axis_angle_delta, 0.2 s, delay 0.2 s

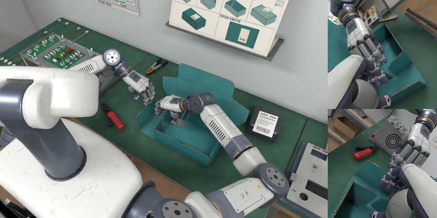R 483 72 103, 0 23 -97, 1 97 23, 50, tips 15 15 124, 21 79 125, 4 80 125, -13 80 122, -28 82 109. L 491 195 123, 1 -13 -99, -4 99 -13, 21, tips 15 -29 124, 21 -65 126, 4 -65 126, -12 -66 122, -28 -68 109. Base. Camera -25 -306 913, 51 39 -77, 55 -83 -5

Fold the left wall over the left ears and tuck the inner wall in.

right position: 0.0 0.8 -2.5; rotation: 0.36 -0.61 -0.71 0.7; ring: 0.0 0.0 0.0; little: 0.0 0.0 0.0
left position: 0.0 0.0 0.0; gripper: 2.2; thumb: 0.0 0.0 0.1; index: 0.0 0.0 0.0; middle: 0.0 0.0 0.0; ring: 0.0 0.0 0.0; little: 0.0 0.0 0.0
base: 0.0 0.0 0.0
